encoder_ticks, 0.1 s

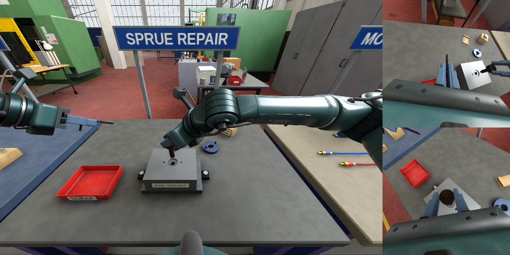R joints 99 28 -87 119 -110 57 42, 422 68 190, 40 59 -70, 84 -54 3, 35. L joints 104 92 -83 126 -83 56 17, 443 305 241, 67 -40 -63, -40 -91 14, 4. Torso joints 379. Base. Head 0 34. Camera 118 0 445, 82 0 -57, 0 -100 0
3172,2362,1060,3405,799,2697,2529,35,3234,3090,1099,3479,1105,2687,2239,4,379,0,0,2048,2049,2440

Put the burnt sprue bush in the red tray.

3185,2345,1064,3346,921,2703,2369,0,3234,3090,1099,3479,1105,2687,2239,0,380,0,0,2048,2050,2439
